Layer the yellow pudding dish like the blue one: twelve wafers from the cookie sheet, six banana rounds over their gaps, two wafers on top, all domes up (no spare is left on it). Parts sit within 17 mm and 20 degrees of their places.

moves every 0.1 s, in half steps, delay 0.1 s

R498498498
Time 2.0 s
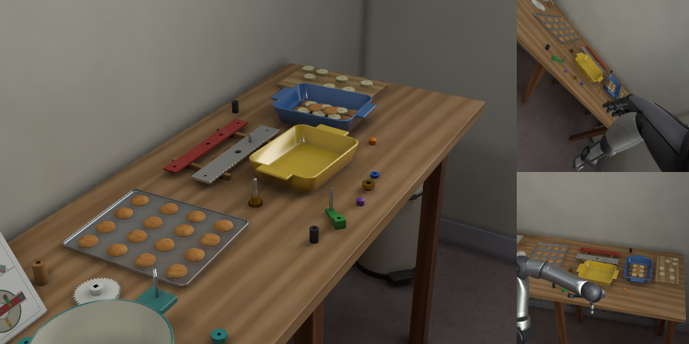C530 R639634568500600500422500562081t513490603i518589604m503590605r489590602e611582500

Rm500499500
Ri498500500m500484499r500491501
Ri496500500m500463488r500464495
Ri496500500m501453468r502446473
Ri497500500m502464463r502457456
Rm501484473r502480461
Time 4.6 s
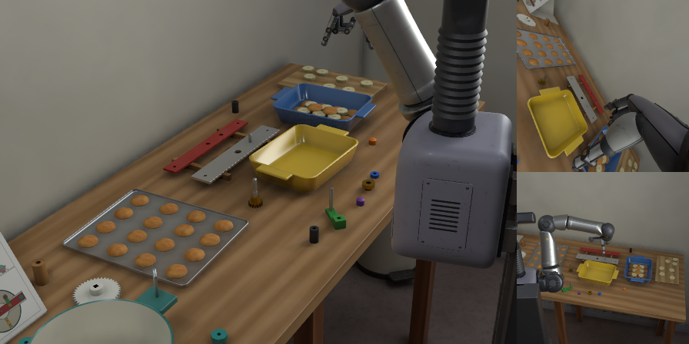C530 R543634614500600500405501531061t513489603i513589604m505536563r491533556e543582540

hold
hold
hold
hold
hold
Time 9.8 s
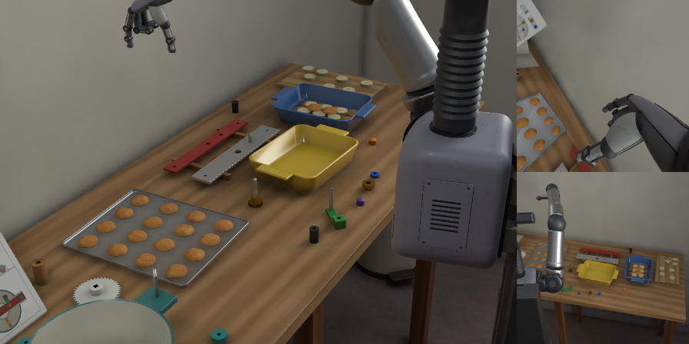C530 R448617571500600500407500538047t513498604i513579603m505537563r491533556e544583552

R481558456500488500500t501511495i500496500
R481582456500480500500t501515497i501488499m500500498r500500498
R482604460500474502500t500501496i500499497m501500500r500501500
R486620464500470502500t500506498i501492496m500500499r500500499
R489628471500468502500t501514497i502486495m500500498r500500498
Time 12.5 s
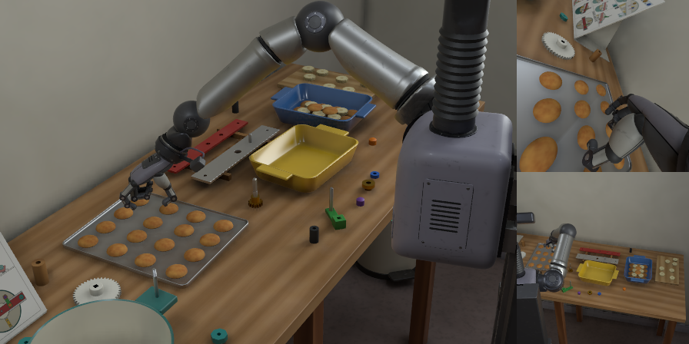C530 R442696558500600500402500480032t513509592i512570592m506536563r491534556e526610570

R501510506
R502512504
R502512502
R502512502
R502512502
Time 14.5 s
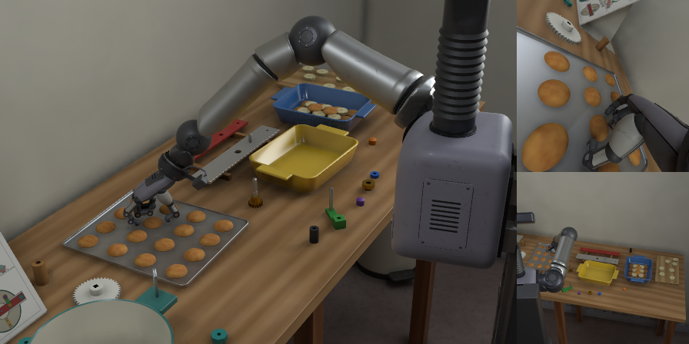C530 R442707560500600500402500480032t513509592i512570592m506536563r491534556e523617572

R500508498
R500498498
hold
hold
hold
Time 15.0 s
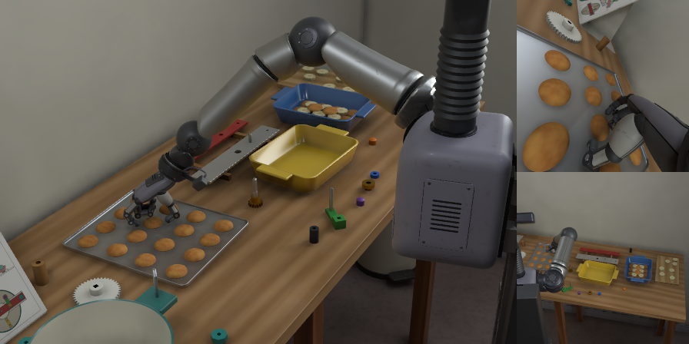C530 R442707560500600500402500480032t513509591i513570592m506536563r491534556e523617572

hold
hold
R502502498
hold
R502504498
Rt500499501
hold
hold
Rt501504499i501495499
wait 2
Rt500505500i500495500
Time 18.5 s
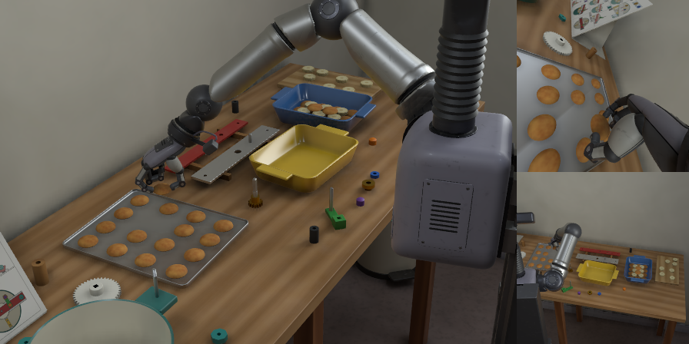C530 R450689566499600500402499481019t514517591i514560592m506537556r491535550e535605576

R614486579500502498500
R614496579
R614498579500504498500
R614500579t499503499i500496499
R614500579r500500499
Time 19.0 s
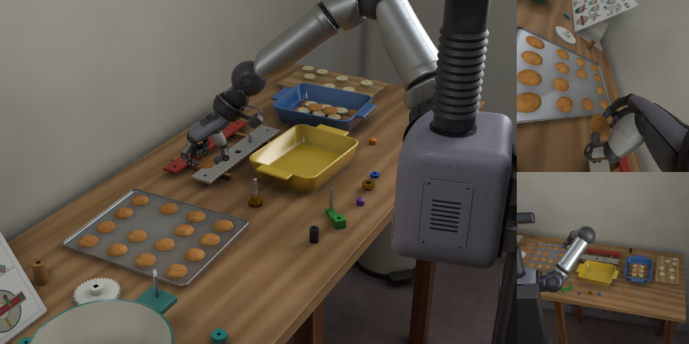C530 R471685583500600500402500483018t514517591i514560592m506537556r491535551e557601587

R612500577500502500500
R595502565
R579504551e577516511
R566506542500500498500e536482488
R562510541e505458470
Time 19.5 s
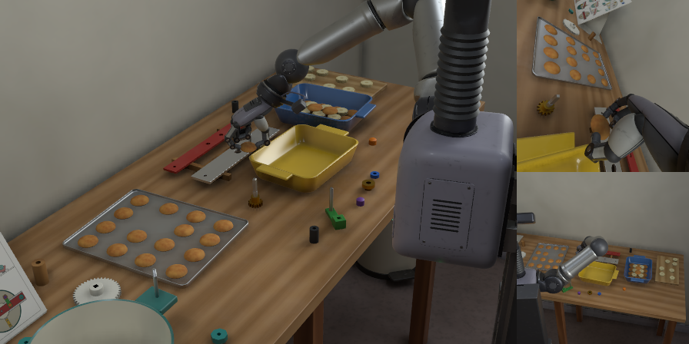C530 R492686598499600500401499484018t513518590i514560592m506537556r491535550e579606594

R561514545e490452467
R555520545502502500500e491470477
R544526537
R530530524
R517526512
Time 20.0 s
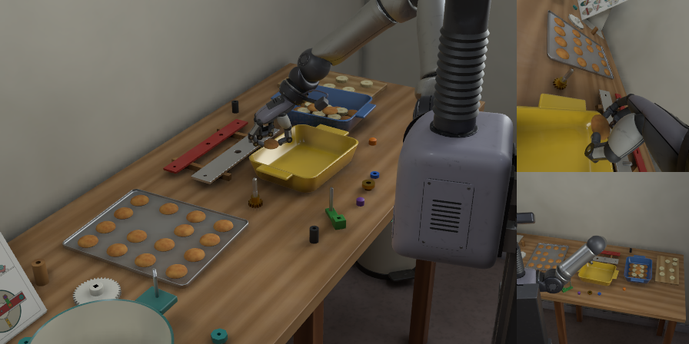C530 R504689607500600500401499484018t513518590i514560592m506537556r491535550e580599590

R507520505
hold
hold
R500500498
hold
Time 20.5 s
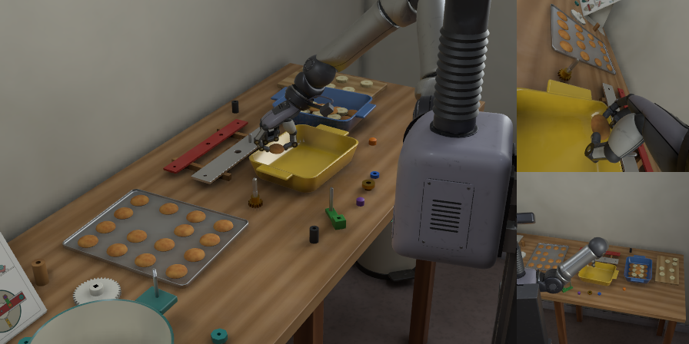C530 R506693609499600500401499485018t513518590i514560592m506537556r491535550e580602591

hold
R500508496
R499520494
R499538494
R499550494
R499556494
R500554496
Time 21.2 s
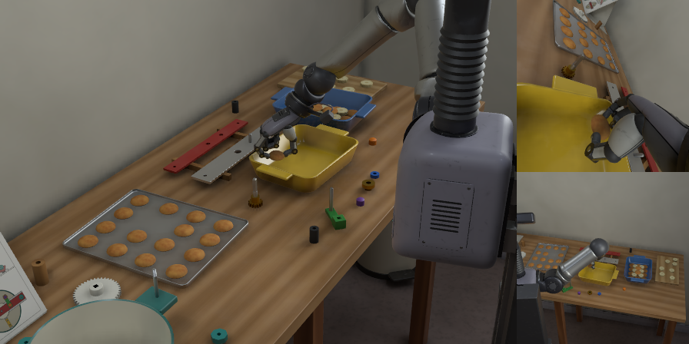C530 R506698608500600500401500484018t513518590i514560592m506537556r491535550e579605594

R500542496
R500530498
R500518498
hold
hold
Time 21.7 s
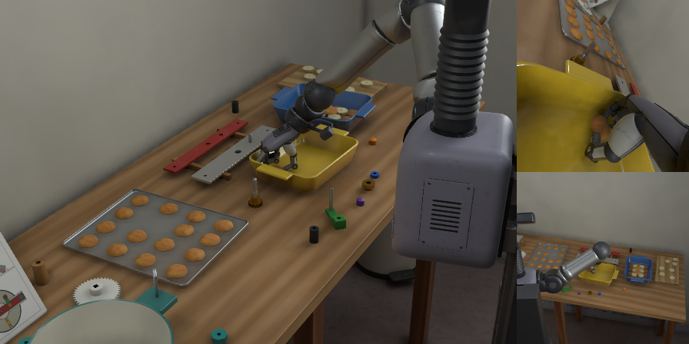C530 R506707608500600500401500484018t513518590i514560592m506537556r491535550e578610597

hold
hold
hold
Rt500501500i500498499
R500498498t500499500i500499500
Rt500498500i500502500
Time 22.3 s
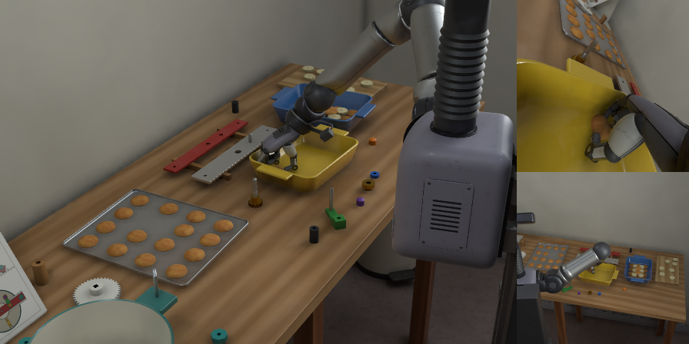C530 R506707608499600500401499485018t513518591i514560591m506537556r491535550e578611597

Rt500497500i500503500
Rt499496500i499504500
R498498498
Rt500499500i500503500
hold
Ri500502500
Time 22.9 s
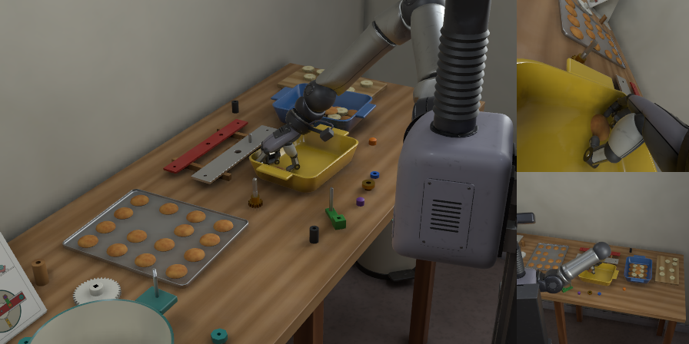C530 R506707608499600500401499485024t513513591i513564591m506537556r491535550e579611597

R498496498
R498490498i500502500
R498480498
R500464498
R500446498
R498426496m500500501r500500501
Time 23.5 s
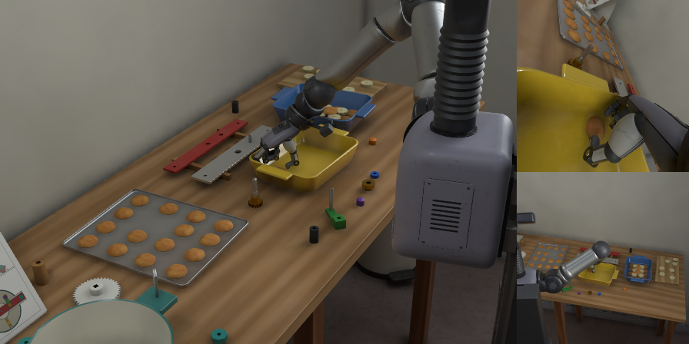C530 R506703608499600500401499485025t513514591i513566591m506537556r491535550e579609596

R493408489m500500503r500499503e497432453
R477400473500504498500i500499500m500500504r500499504e481422441
R453404452500506498500m500500504r500499504e463422435
R430424428500510500500e445434437
R414450412500512500500m500500502
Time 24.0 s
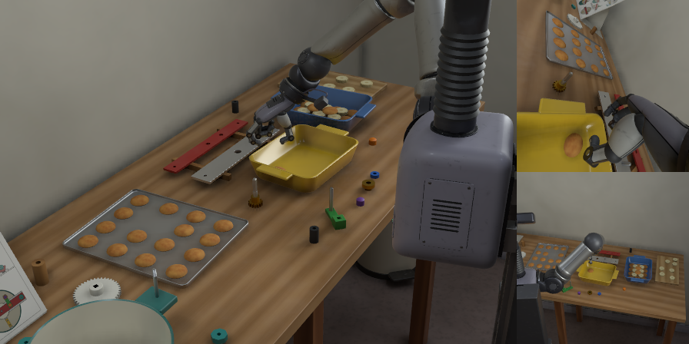C530 R501686603500600500401500487024t513514591i513565591m506536561r492534554e577596587

R404474402500514500500r500500501
R401488398500514500500
R399496396500514500500
R399500394500514500500
R401510396500514502500
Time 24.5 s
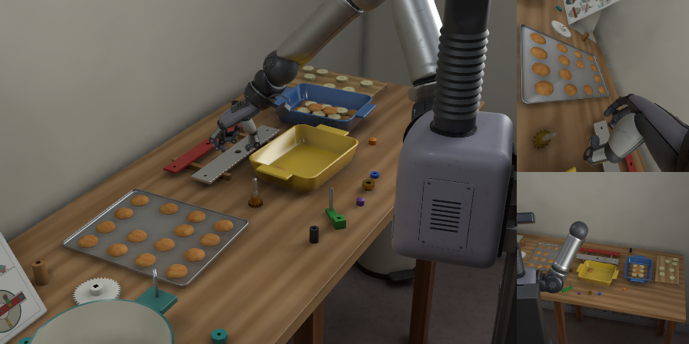C530 R483681584500600500400500496024t513514591i513565591m506536562r492534555e561587575

R408522403498514502500
R421538416498512502500
R439554435500510502500
R457560453
R475560471500504500500
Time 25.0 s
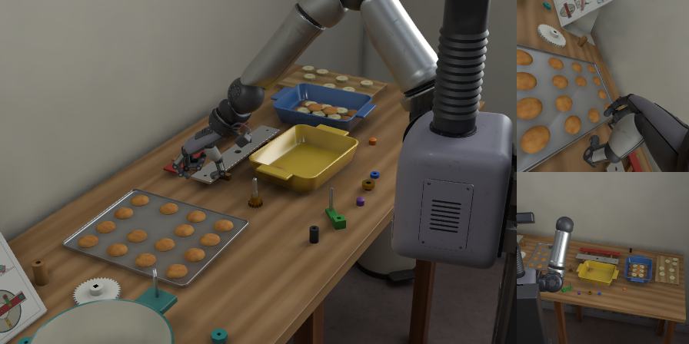C530 R466687567500600500400500505024t513514591i513565591m506536562r492534555e542589563

R486550484
R495540491
R499526494
hold
R500504498
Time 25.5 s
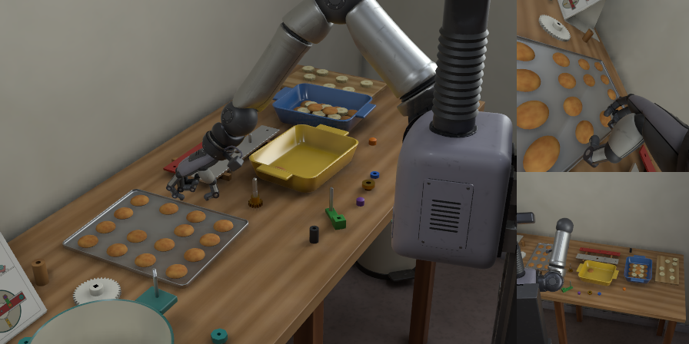C530 R464696564500600500400500506024t513514591i513565591m506536562r492534555e535595564

hold
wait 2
R500508498500504500500t499495501i499505501
R500516500500508500500
R500530500500512500500
R498540500500516500500t500498500i500502500
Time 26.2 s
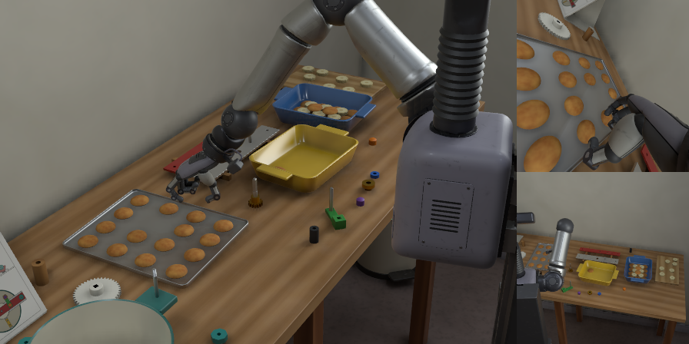C530 R464698564500600500400500508030t513510591i513568592m506536562r492534555e534596564

R498544498
R500542498
R500532498
R502524498
hold
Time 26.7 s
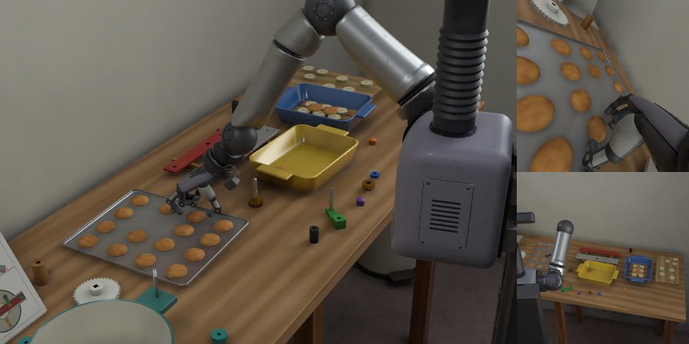C530 R463706565500600500401500515032t513508591i513570592m506536562r492534555e530601566

R500506498
hold
hold
hold
Rt501505499i501495499
hold
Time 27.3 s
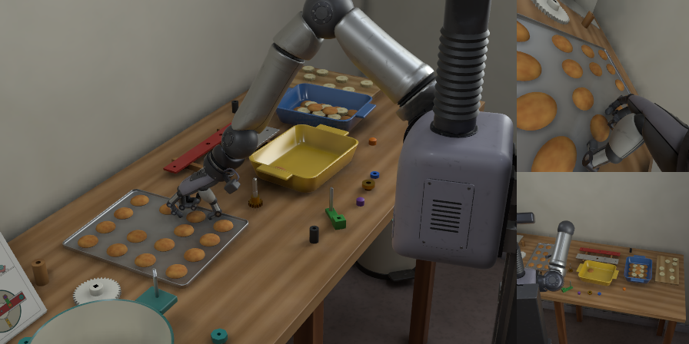C530 R463707565500600500401500515032t513508591i513570592m506536562r492534555e529603567

hold
Rt500505500i500495501
hold
Rt500504500i500496501
Ri501495500
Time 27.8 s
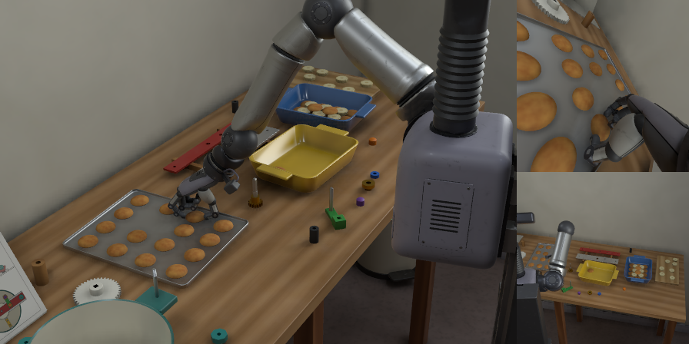C530 R463707565500600500401500515022t513515591i514563591m506536562r492534555e529603567

R502502498500500500500t500498500i500499500
Rt500500499i500497499m500500498r500500498
Ri500498499m500500497
Rt500503500i500497500r500500497
Rm500500497
Rr500500498
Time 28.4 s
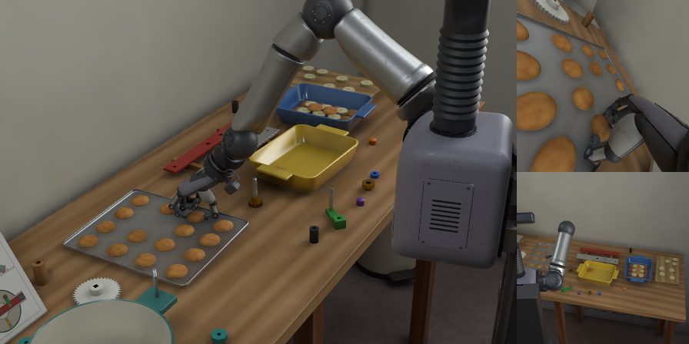C530 R463708565500600500401500515021t513515590i514561591m506536560r492534553e529603567

Rt500503500i500497500m500500498r500501498
Rt501503499m500500498
Ri501496499
R502500498
R502490498
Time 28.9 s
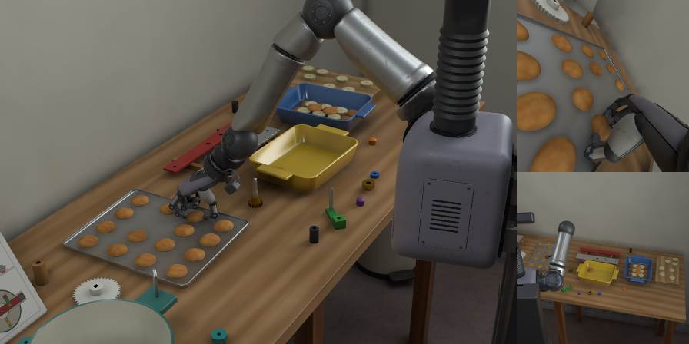C530 R463707565500600500401500515019t514517590i514561591m506537556r492535551e529603567

R502476498
R502454498i500497500r500500499
R506434503
R515418512502498500500m500500501
R527406525502494500500r500500501
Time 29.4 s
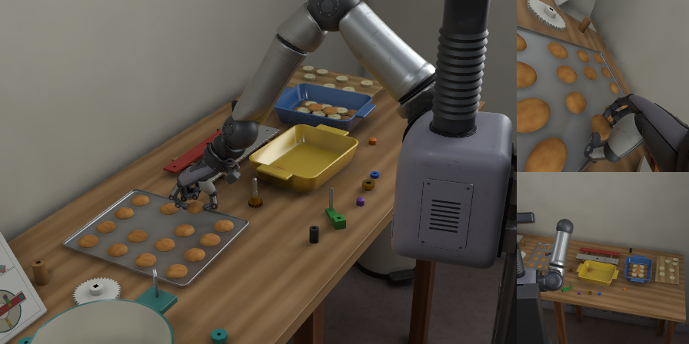C530 R464701565500600500401500515018t514517590i514560592m506537556r492535550e531599565

R549410548500488500500
R571424568500484500500
R587450586500482500500
R596472596500482500500
R599488600500482498500
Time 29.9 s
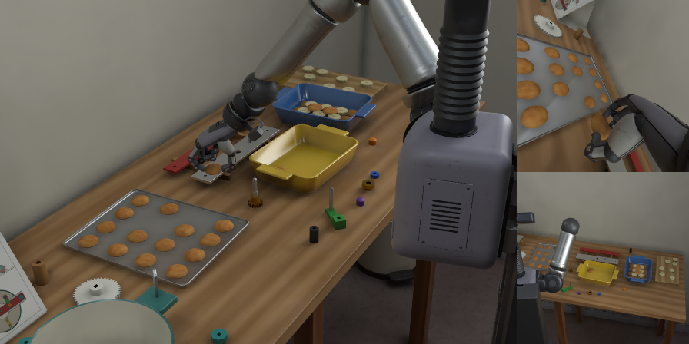C530 R475685578499600500400499506018t514518590i514560592m506537557r492535551e548589568

R601496600500482498500
R601500598500482498500e602522558
R601502598500482500500e597526549
R598504594500482500500
R592506589500484500500t499500500e565524528
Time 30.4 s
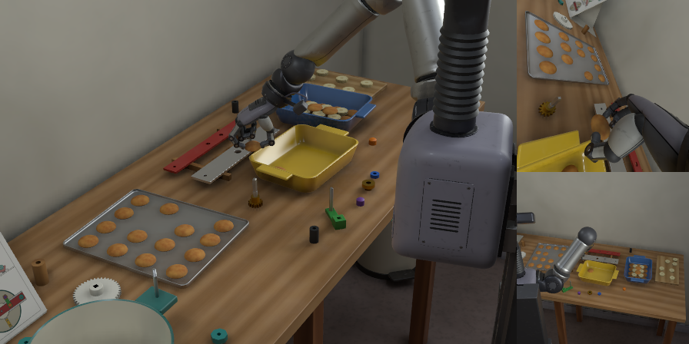C530 R495685598499600500400499494018t514518590i514560592m506537557r492535551e569592582

R579512580500486498500e540518517
R569518568500490498500e521514512
R552524552e507514513
R540530539500496500500e500514514
R526530523
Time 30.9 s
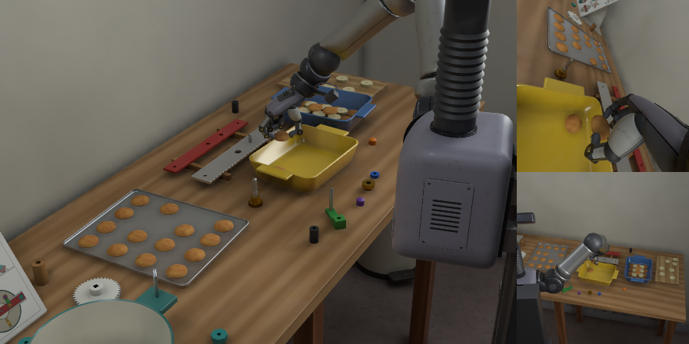C530 R510688613500600500401500486018t513517590i514560592m506537557r492535551e578596587

R515526514
R506516505
hold
hold
hold
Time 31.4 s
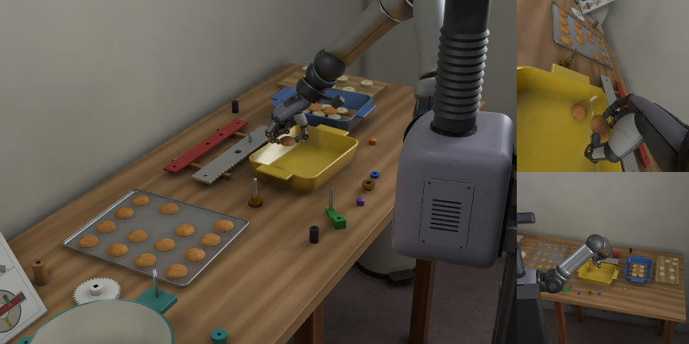C530 R512692616500600499401500485018t513517590i514560592m506537557r492535551e578598589

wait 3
R498498498
hold
hold
R498508500
R498522500
R496540500
R496554498502500500500
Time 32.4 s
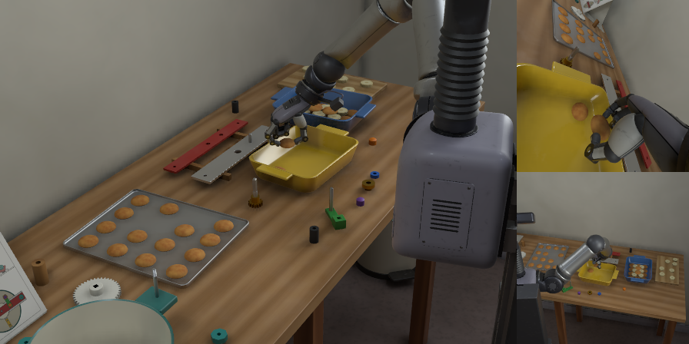C530 R512694616500600500401500485018t513517591i514560592m506537557r492535551e578599590

R498558498
R498554498
R500544498
R500532498
R497520494
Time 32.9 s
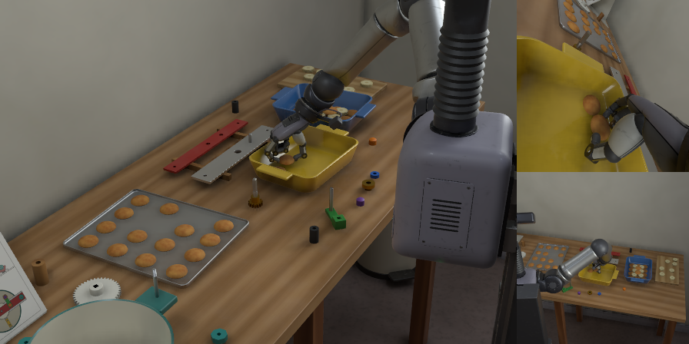C530 R511705616500600500401500485018t513517591i514560592m506537557r492535551e577607595

R493508489
R493502489
R493500489
R495500491
hold
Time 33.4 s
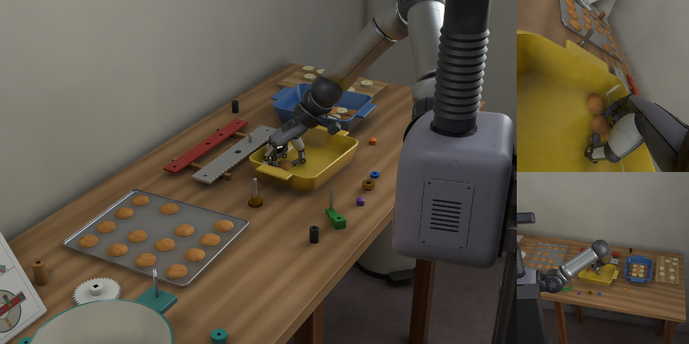C530 R510707615500600500401500485018t513517591i514560591m506537557r492535551e577608596

hold
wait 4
R500498498i500499500
hold
R500496498t500499500i500501500
R500494498t500497500i500503500
